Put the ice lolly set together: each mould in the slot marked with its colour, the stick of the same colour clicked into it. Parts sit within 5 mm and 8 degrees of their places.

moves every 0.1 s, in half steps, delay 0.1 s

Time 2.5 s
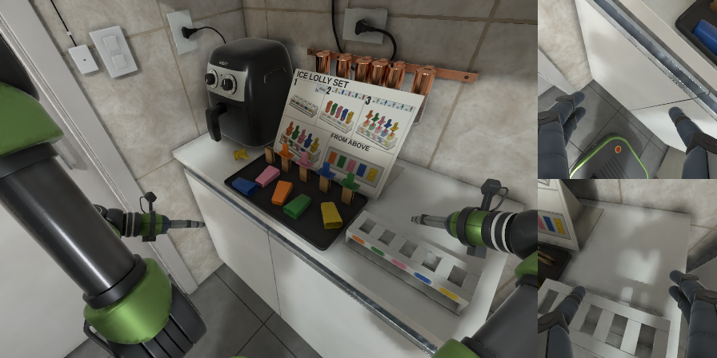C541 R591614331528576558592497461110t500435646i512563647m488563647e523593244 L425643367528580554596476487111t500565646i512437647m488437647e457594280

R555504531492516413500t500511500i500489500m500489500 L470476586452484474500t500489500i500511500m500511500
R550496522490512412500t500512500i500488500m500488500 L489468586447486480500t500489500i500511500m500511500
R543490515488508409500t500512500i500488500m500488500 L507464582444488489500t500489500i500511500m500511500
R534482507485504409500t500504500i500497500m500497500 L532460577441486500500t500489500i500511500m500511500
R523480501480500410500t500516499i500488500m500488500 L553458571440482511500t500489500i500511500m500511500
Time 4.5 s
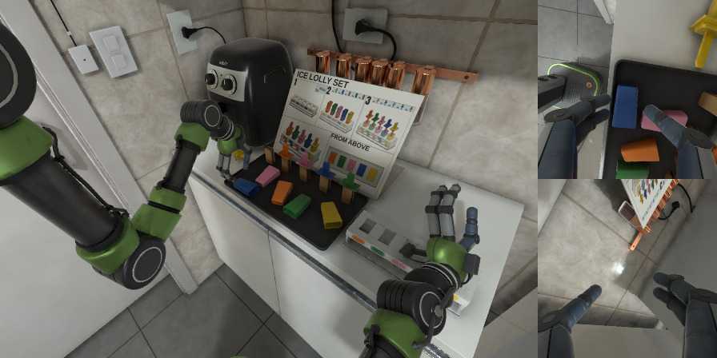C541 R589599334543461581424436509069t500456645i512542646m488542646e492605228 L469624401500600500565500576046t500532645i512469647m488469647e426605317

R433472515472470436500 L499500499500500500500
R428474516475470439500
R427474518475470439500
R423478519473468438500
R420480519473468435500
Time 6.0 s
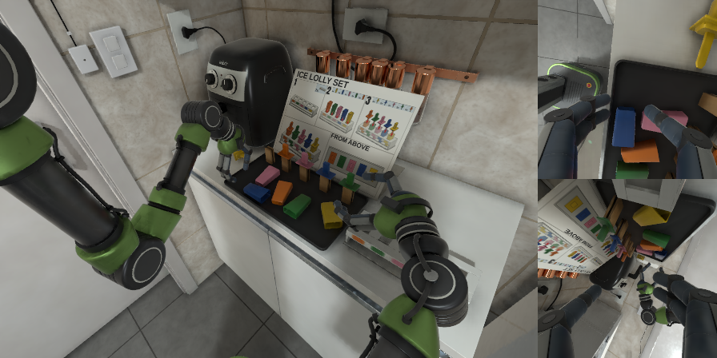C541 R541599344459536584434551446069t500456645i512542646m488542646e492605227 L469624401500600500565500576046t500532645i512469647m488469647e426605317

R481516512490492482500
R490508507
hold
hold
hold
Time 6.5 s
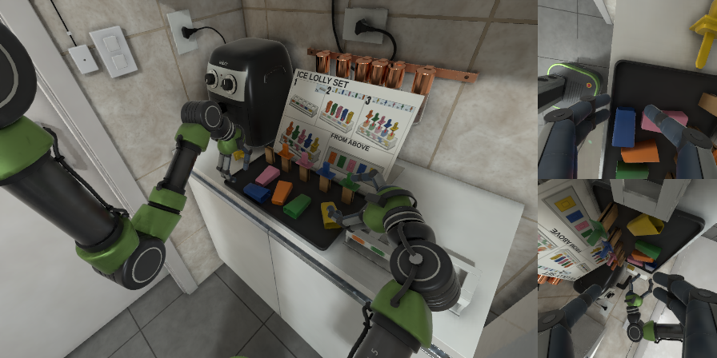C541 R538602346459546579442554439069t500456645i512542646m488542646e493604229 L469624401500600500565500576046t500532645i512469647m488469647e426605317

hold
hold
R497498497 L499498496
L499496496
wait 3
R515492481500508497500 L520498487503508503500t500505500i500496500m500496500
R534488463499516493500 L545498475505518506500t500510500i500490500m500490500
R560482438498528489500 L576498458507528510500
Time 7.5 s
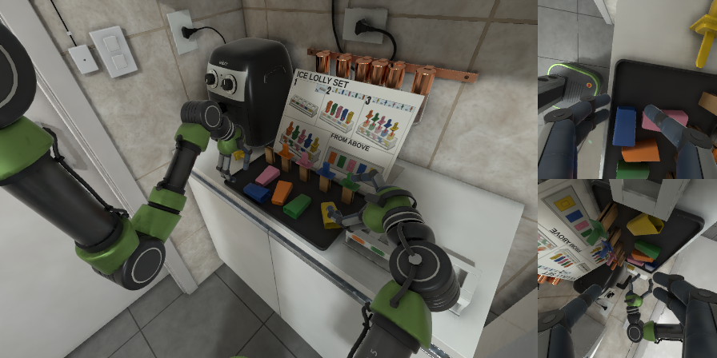C541 R538602346460546579442554440069t500456645i512542646m488542646e493605229 L470624401499600500565500576048t500533645i512468647m488468647e426605317

R579478420496536487500 L600498444509538513500
R591474407495540486500 L617498432512544513500
R595470403497540484500 L624498425513546515500
R592470405498540486500 L626498421514548512500
R583474416499536487500 L626496421515548511500
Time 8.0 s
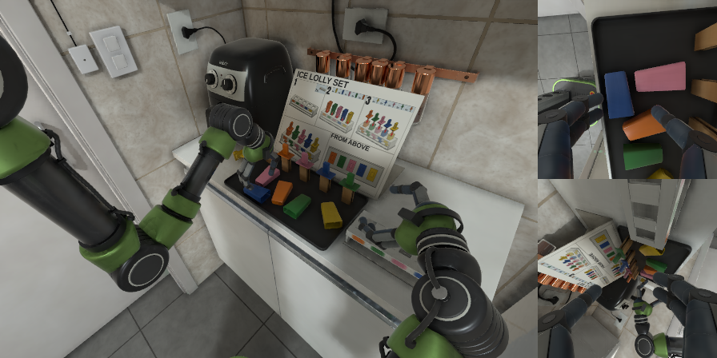C541 R554597331484550585434559453069t500456645i512542646m488542646e488605222 L489624390491599509582503557065t500542645i512459647m488459647e428605317

R564486445499528490500 L624494420515546508500
R542498475500520492500 L623488421518544505500
R523504495 L621484420517544501500
R510504502500506497500 L619482419516542499500
L613488425516538497500
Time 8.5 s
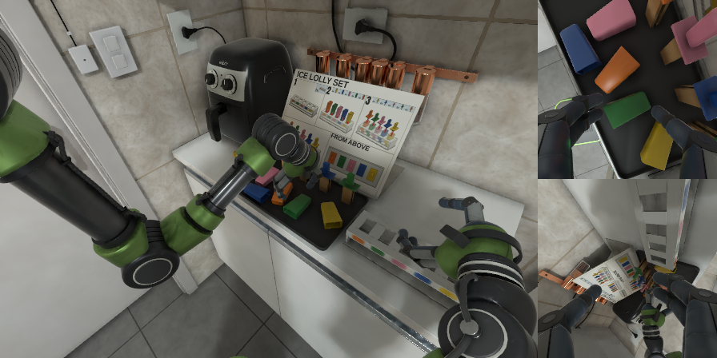C541 R568595320504551586431563465069t500456645i512542646m488542646e486606220 L515623375490597524596503528065t500542645i512459647m488459647e436604318

L600498434514534495500
L570514455510524496500
L541522477506516497500
L517520492
R499498501 L506514500
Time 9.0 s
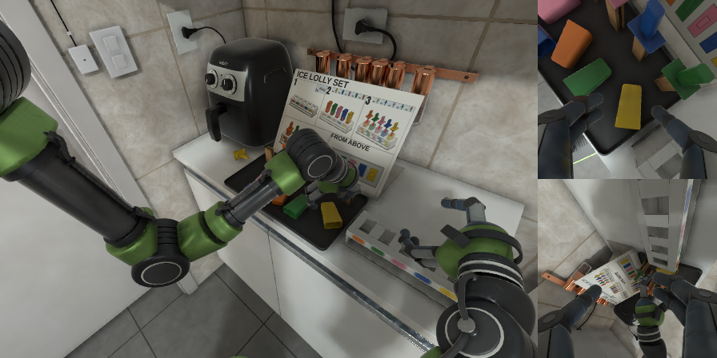C541 R568595321505551586430563466069t500456645i512542646m488542646e486606220 L534624363497594534600501506065t500542645i512459647m488459647e442603317

hold
hold
hold
hold
L498524507t500495500i500505500m500505500
L499548514
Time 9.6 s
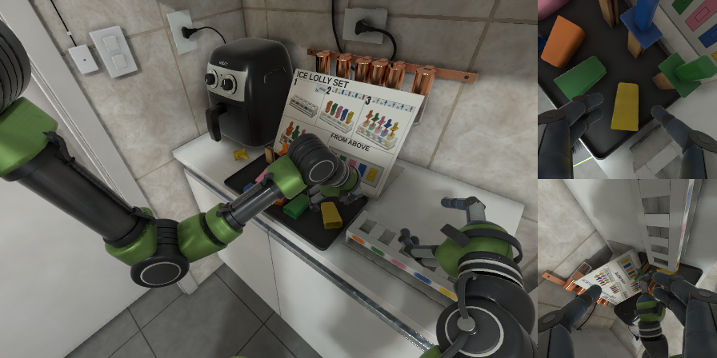C541 R568595321505551586431563466069t500456645i512542646m488542646e486606220 L535625363498594534600500505065t500542645i512459647m488459647e442603317

L498560518500502500500t500495500i500505500m500505500
L498552518t500495500i500505500m500505500
L498534513t500495500i500505500m500505500
L498518507t500495500i500505500m500505500
Lt500495500i500505500m500505500
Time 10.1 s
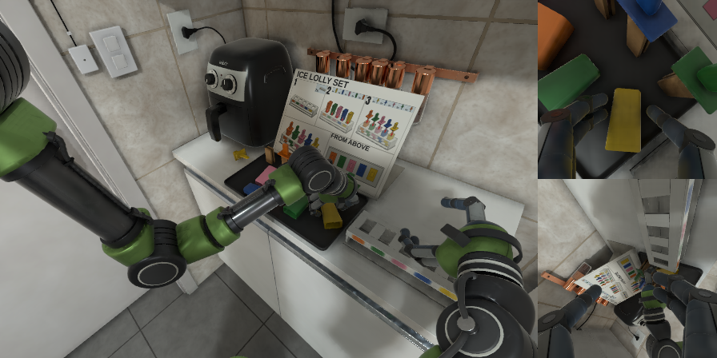C541 R568595321505551586431563466069t500456645i512542646m488542646e486606220 L535635367498594534600500504051t500534645i512466647m488466647e440604317

Lt500495500i500505500m500505500
Lt500495500i500505500m500505500
Lt500495500i500505500m500505500
Lt500495500i500505500m500505500
L499502499t500501500i500501500m500505500
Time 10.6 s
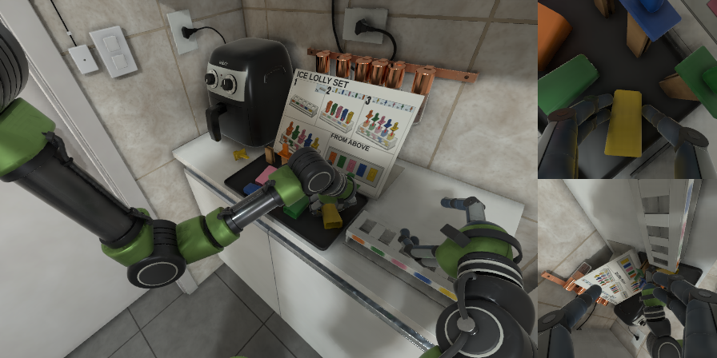C541 R568595321505551586431563466069t500456645i512542646m488542646e486606220 L535635367498594534600500504038t500527645i512473647m488471647e440604317

Lt500499500m500501500
Lt500495499i500504499m500503500
L499492499t500491498i500507498m500505499
L499474499t500489497i500509498m500507499
L502448496497500494500m500507498
L508422490491500490500t500492497i500508498
L524418479480502478500t500494499i500507499m500505499
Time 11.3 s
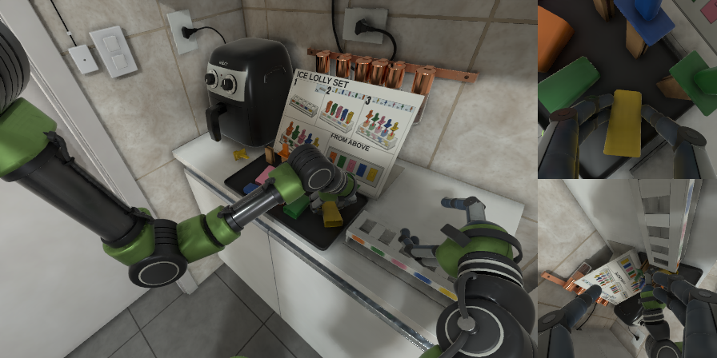C541 R569595321505551586430563466069t500456645i512542646m488542646e486606220 L535632367499594534600500504035t500525645i512474647m488472647e441604317

L543434464465504464500
L558454453454504452500
L568464450447506445500t500493498
L574462444445506442500t500492498i500507498m500506499
L578460443445506442500t500491497i500508498
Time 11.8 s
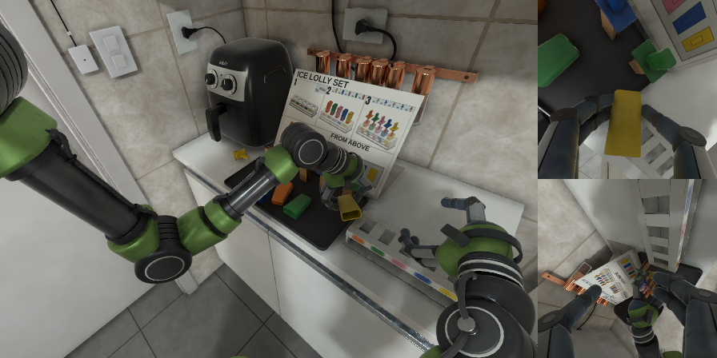C541 R568595321505551586431563466069t500456645i512542646m488542646e486606220 L545620359523597511597476505036t500526646i512474647m488472646e442603319

L579458442445506442500t500490497m500507498
L582460439443504443500
L577462441443502446500i500509497m500508498
L568470447446500452500
L554478459452498462500
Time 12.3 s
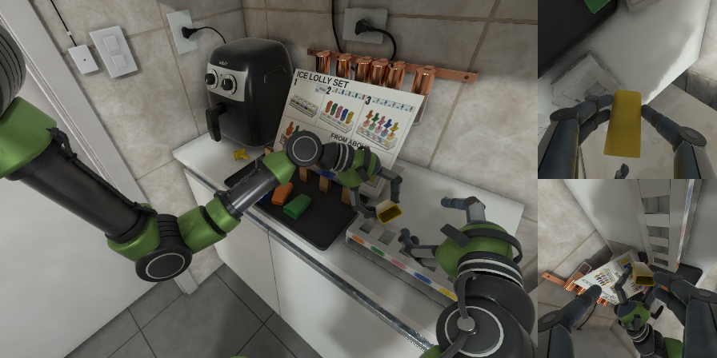C541 R568595321505551586431563466069t500456645i512542646m488542646e486606220 L562612346558577474581445517035t500525645i512474647m488472646e442603320

L538486471465496473500
L522492483477496483500
L510496491t500494498i500506499m500505499
L503498494493498495500
hold
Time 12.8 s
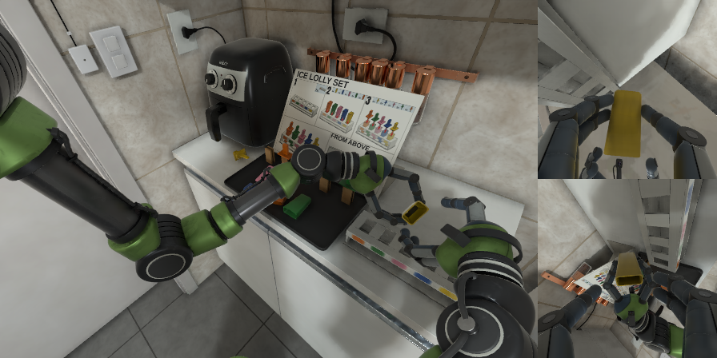C541 R568595321505551586431563466069t500456645i512542646m488542646e486606220 L571608340571557459570437533035t500525645i512474646m488472646e442603320

hold
hold
R498512518501500499500t500505500i500496500m500496500
R498524537503498497500i500495500m500495500
R498530548t500505500i500495500m500495500
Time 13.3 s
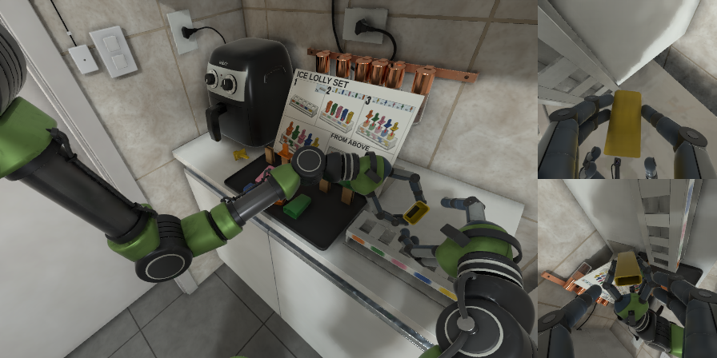C541 R568596322505551586431564466066t500458645i512541646m488541646e487606221 L571608340572556458569436535036t500526645i512474647m488472646e442603320

R499526544t500505500i500495500m500495500
R498516531501500499500t500505500i500495500m500495500
R499508517t500505500i500495500m500495500
Rt500505500i500495500m500495500
R499500501t500505500i500495500m500495500
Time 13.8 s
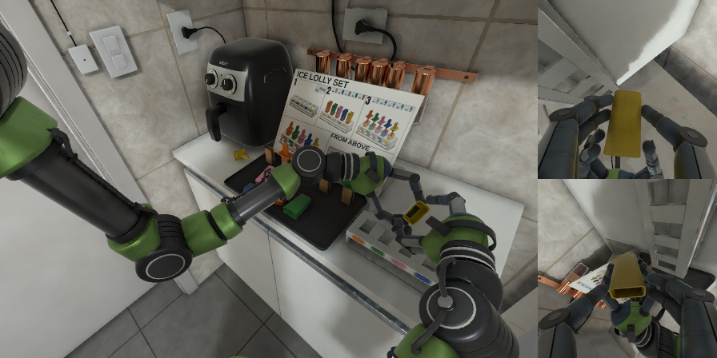C541 R569600329505550587432565466052t500465645i512534647m488534647e488605222 L571608340572556458569436535036t500526645i512474647m488472646e442603320

Rt500505500i500495500m500495500
Rt500505500i500495500m500495500
Rt500499500i500495500m500501500
Rt500502500i500498500m500498500
Rt500507499i500496499m500495499
Rt500511497i500494498m500492498
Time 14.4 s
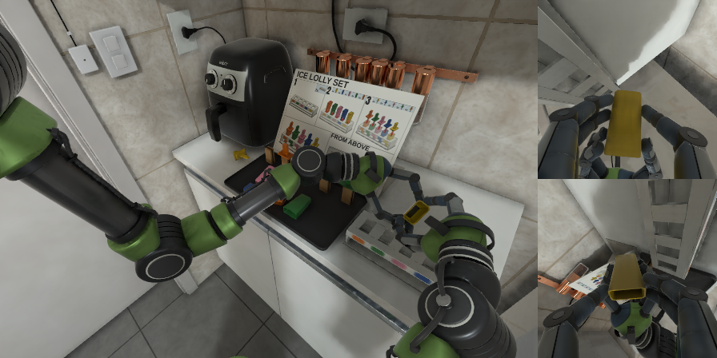C541 R569601330505550587432565467044t500469646i512529647m488530647e489605223 L571608340572556458569436535036t500526645i512474647m488472646e442603320

Ri500493498 Lt500497499i500503499m500503499
Rt500510497i500491498m500491498 L497496500t500501500i500501500m500501500
R495492491 L488490505t500501500i500498500m500499500
R490480480 L474480513t500502500i500497500m500497500
R497476470490496504500 L453468526503500500500t500503500i500496500m500496500
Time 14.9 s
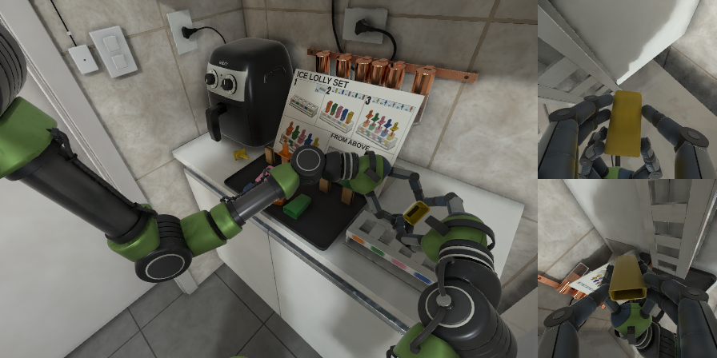C541 R568600329505550587432565467041t500471645i512529647m488530646e489605222 L570607340572556458569436534039t500527645i512473647m488471646e442603320

R519486464476490509500 L431458541506502503500t500509500i500492500m500492500
R544504463458486514500 L411466557517506506500t500513500i500488500m500489500
R566520459444482521500 L398490569532510514500m500492500
R574522457435482527500 L393514575547516519500t500507500m500495500
R576514453428484530500 L391532580556520523500
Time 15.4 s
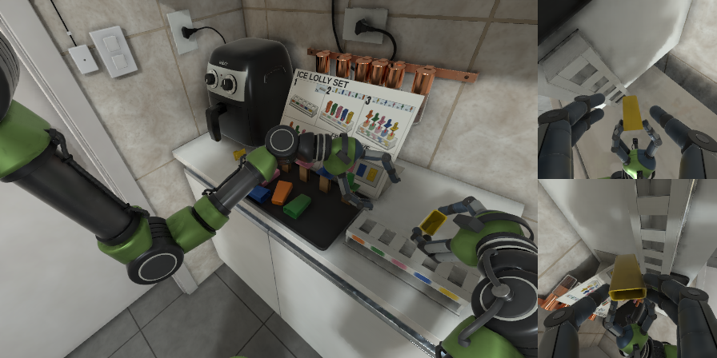C541 R575601322493568573430549447041t500471645i512529646m488530646e497604227 L554602350568563463573436525062t500540645i512461647m488460646e437604320

R568504450428486530500 L390540578558524526500
R558496450432490529500 L388542579558524526500
R543500458445494523500 L386540579558526526500
R527510470464496514500 L386536579555528525500
R512516484480498508500 L384534581554528527500
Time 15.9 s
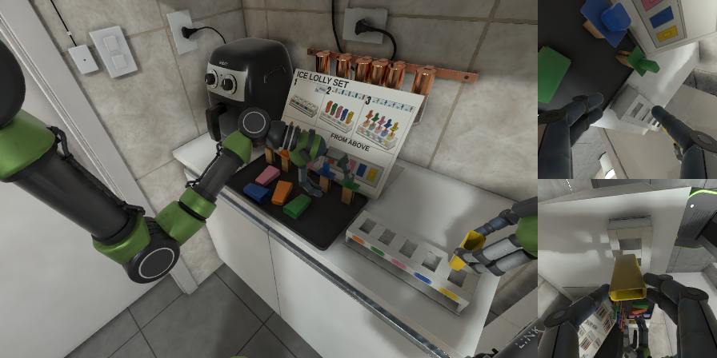C541 R587603312472589535430506429041t500471645i512529646m488530646e522594241 L532611367552584484584446488066t500542645i512459647m488459646e433605320

R503514492 L384528581551528527500
R500508497 L383524582548528526500
L381520581545530526500
L381516581545530526500
L380514579543530526500
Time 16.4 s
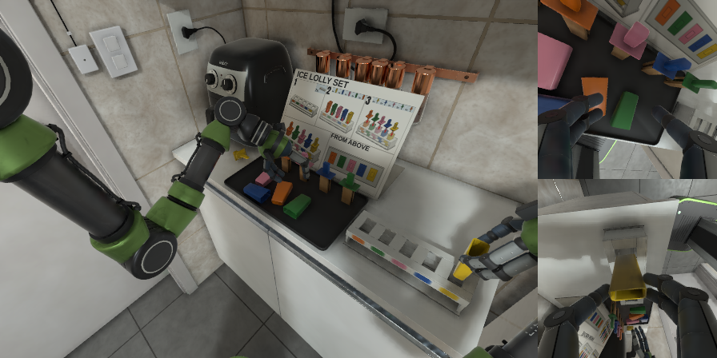C541 R588605311470591529430500428041t500471645i512529646m488530646e525592242 L508617385535593507585471456066t500542645i512459647m488459646e431605322

L386518577538530525500
L397528571533528524500
L421536558523522520500
L453538540515514513500
L478532523
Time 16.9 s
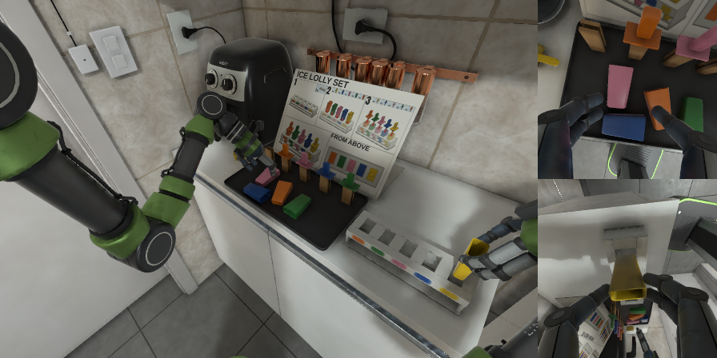C541 R588605311470591529430500428041t500471645i512529646m488530646e525592242 L487622400524594524578496437066t500542645i512459647m488459646e429604325

L491520511
L497510503
L499502499501500501500
L499500499
hold
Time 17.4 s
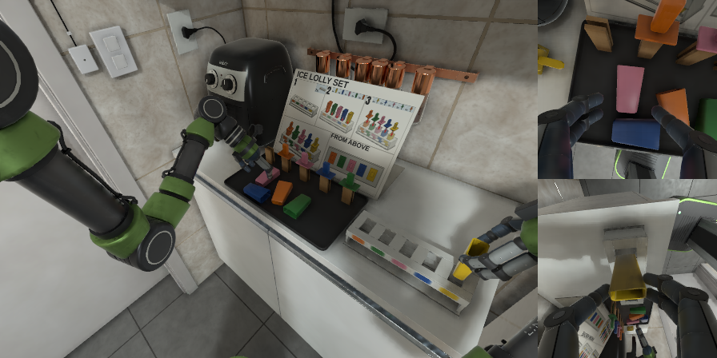C541 R588605311470591529430500428041t500471645i512529646m488530646e525592242 L486626402522594525576499436066t500542645i512459647m488459646e429604325

hold
R500504497 L506522503t500495500i500505500m500505500
R502512496500502503500 L510542508
R502526496 L512552511t500495500i500505500m500505500
R500540497 L509548510t500495500i500505500m500505500
R499552499500500500500 L507532507t500495500i500505500m500505500
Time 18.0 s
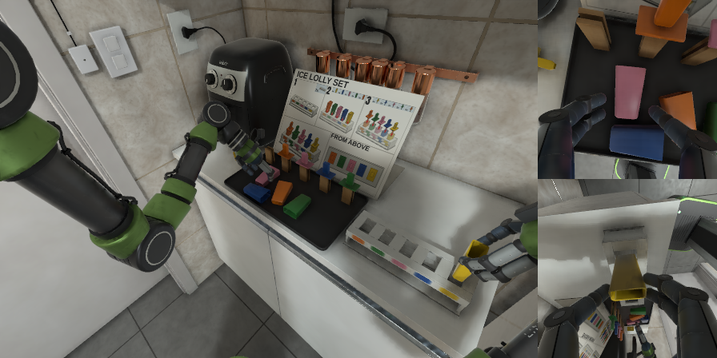C541 R589607311469590530430500429041t500471645i512529646m488530646e525592242 L487631403522594525576500436057t500538645i512464647m488463646e429604325

R499556499 L503518503t500495500i500505500m500505500
R499552499 Lt500495500i500505500m500505500
R497546497 Lt500496500i500505500m500505500
R497536497 Lt500496500i500505500m500505500
R500524497 Lt500496500i500505500m500505500
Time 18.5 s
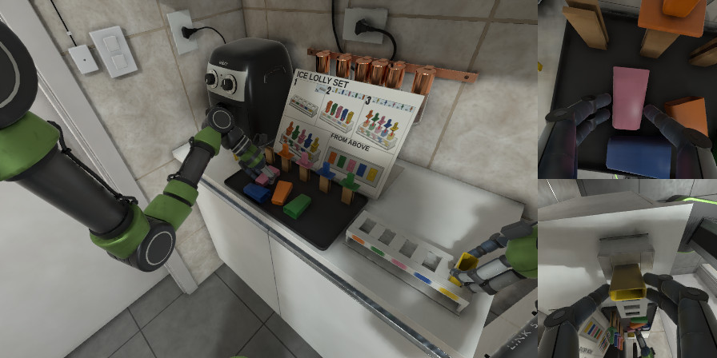C541 R589618311469590529430499429041t500471645i512529646m488530646e522594240 L488635405522594526576500436043t500531645i512471647m488470646e429604325

Lt500496500i500505500m500505500
Lt500501500i500501500m500505500
R499502499 Lm500505500
Lt500499500i500502499m500501500
Lt500494499i500504499m500501500
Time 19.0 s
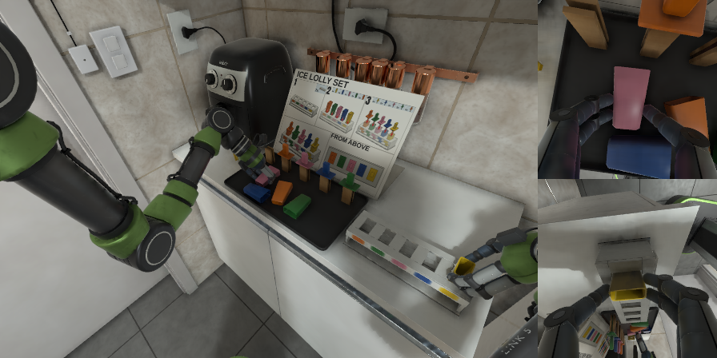C541 R589621311469590530430500429041t500471645i512529646m488530646e521595240 L488635405522594526576500436039t500530645i512473647m488475647e429604325

Lt500490498i500507498m500504499
Rt500504499i500495499m500495499 L500490497t500489497i500509498m500506498
Rt500499500i500499500m500499500 L499468499m500507498
R499500499t500499500i500502500m500502500 L508442490502506496500t500492498i500508498m500506499
R499498499t500498500i500503500m500503500 L520422474503514489500t500494499i500507498m500505499
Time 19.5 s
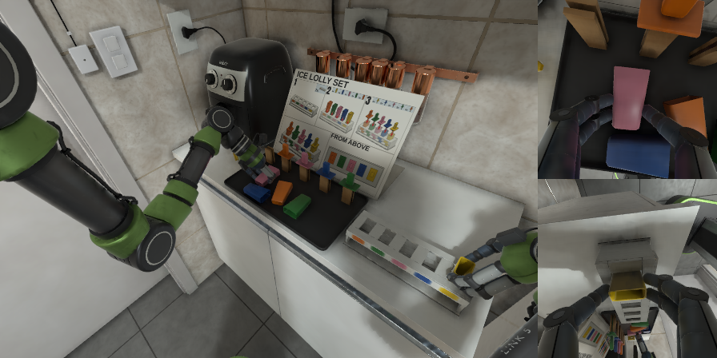C541 R589621311469590530430499429042t500470645i512529647m488530646e521595240 L488634404522594525576500436035t500527645i512474647m488475646e429604325

R500486497t500497500i500504500m500504500 L541426447504526478500
R502468493t500492500i500508500m500508500 L561446421509540465500
R505438493t500488501i500511500m500510500 L576466399511550455500t500492498i500508498
R506410495501498501500 L583474389514554447500t500491498m500506499
R491408517501488513500 L586474387514554444500t500490497i500509498m500507498
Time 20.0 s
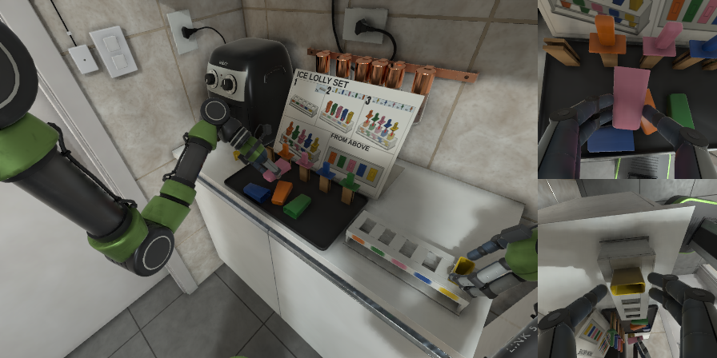C541 R589617310469590530430499429058t500462645i512537647m488538647e523594240 L497622394542588523561492422036t500527645i512474647m488475646e428605322

R465434553501470528500 L586470387514552441500
R436468587502456544500 L585468388514550441500
R418492606504450553500 L583466389514548438500t500491498
R408498610506450557500 L578468389513544440500
R404494609510450561500 L569468392510540440500
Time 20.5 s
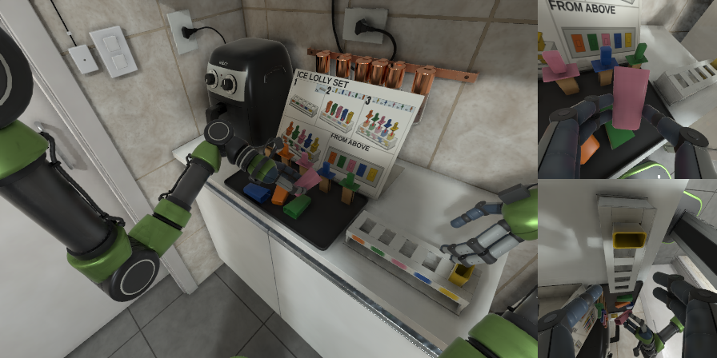C541 R579606324442579520450486414069t500457646i512542647m488542646e534583253 L518614368581558507520484403035t500527645i512474647m488475646e423606310

R403486604514454563500 L554472408508534449500
R405478597518460565500 L539480430505524461500
R408472589520468560500 L523488454503516473500
R408470578520478558500 L513494472t500492498i500508498m500505499
R419474560516486548500 Lt500494499i500507499m500504499
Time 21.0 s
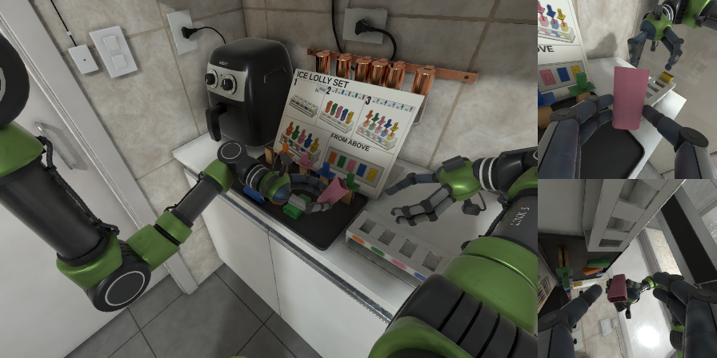C541 R561602342413549505484481403069t500457646i512542647m488542646e541568267 L528610353594533492497486401035t500527645i512474647m488475646e421606308

R436484539511494533500 L500496494500502497500
R457490521506498519500
R474496507
R487496501501500504500 L500498497
hold
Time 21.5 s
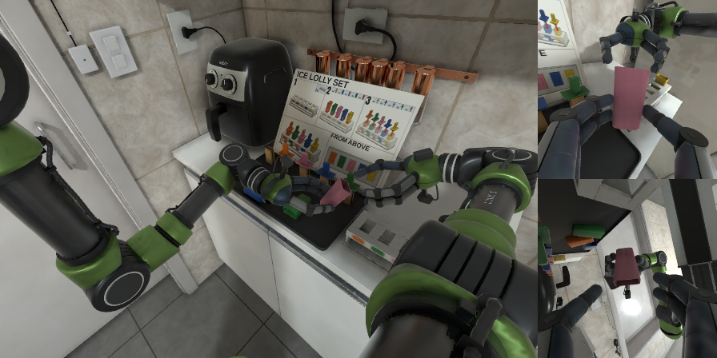C541 R549599351404527502494486401069t500457646i512542647m488542646e541561274 L528609351595530491495486401036t500527645i512474647m488475646e421606308

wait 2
R497498497
hold
R494500497t500504500i500496500m500496500
R475504496503502500500t500505500i500495500m500495500
R453510496504502502500t500505500i500495500m500495500
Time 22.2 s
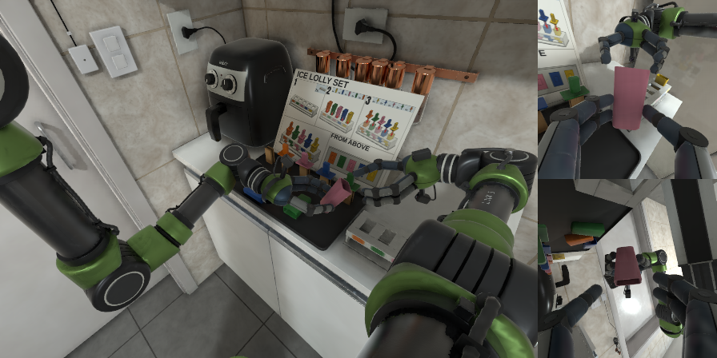C541 R549599352404526502495486401068t500457646i512542647m488542646e541560274 L528609351595530491495486401036t500527645i512474647m488475646e421606308

R442514496503502503500t500505500i500495500m500495500
R446510497t500505500i500495500m500495500
R462506497t500505500i500495500m500495500
R477504499501500501500t500505500i500495500m500495500
Rt500505500i500495500m500495500
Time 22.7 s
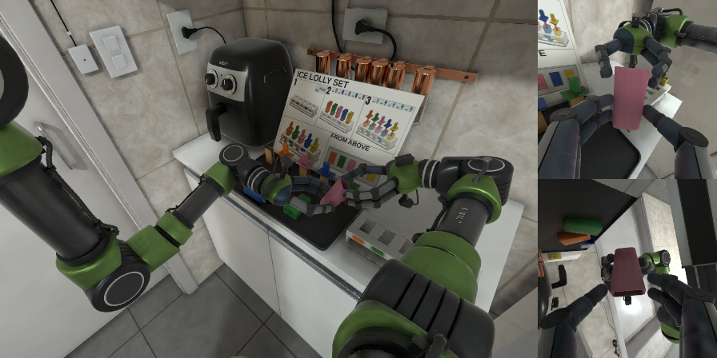C541 R540601352403525503494487401052t500465646i512534647m488534647e533572270 L528609351595530491495486401036t500527645i512474647m488475646e421606308

Rt500505500i500495500m500495500
Rt500506500i500495500m500495500
Rt500501500i500495500m500501500
Rt500503499i500498500m500498500
Rt500507498i500496499m500494499
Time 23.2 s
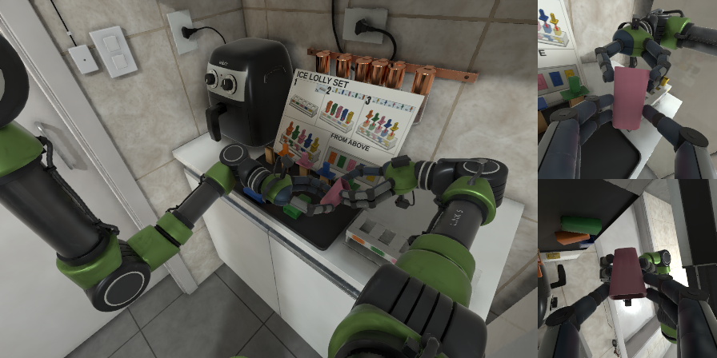C541 R539601352403525503494488401043t500470646i512529647m488531647e533573270 L528609351595530491495486401036t500527645i512474647m488475646e421606308

Rt500511497i500493498m500491498
R499498496i500492498
Ri500492498m500491498
hold
L497498497t500497499i500503499m500502499
L496498498t500499500i500499500m500500501
R506490497 L483494499t500501500i500498500m500498500
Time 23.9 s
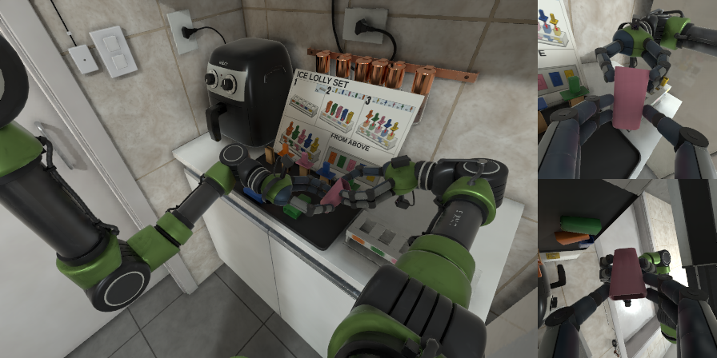C541 R539601352403525503494488401041t500471645i512529647m488530646e532573270 L528609351595530491495486401037t500528645i512474647m488475646e421606308

R517474498499502499500 L466490501t500503500i500497500m500497500
R540472488496508490500 L442482507498498504500t500504500i500496500m500496500
R561486469491520473500 L414478516497492508500t500505500i500494500m500495500
R578506446486534458500 L407482528489482521500t500503500i500496500m500496500
R586518428486546448500 L419494541481468536500m500497500
